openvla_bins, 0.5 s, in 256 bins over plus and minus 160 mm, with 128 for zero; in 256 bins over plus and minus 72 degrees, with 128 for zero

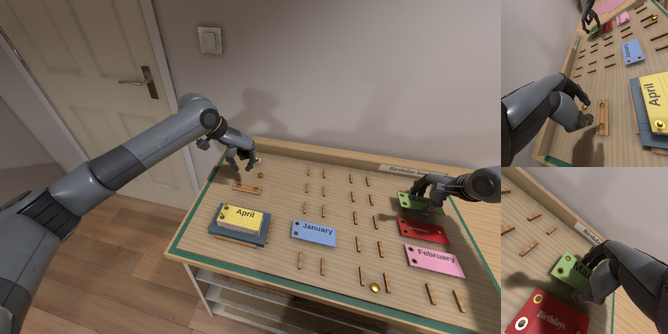R 508 105 626, -1 74 68, 26 -65 71, 53, tips 17 12 123, 27 82 125, 6 82 125, -13 40 60. L -26 -2 642, 0 73 68, -97 17 -18, 7, tips 17 -29 123, 25 -63 125, 6 -44 75, -13 -40 67. Base. Camera 559, 0 -73 -68

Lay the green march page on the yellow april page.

68 114 104 128 128 128 102 128 128 128 128 128 128 128 128 128 128 129 127 128 128 128 128 128 128 20 128 128 128 128 128 128 128 128 128 128 128 128 128 128 128
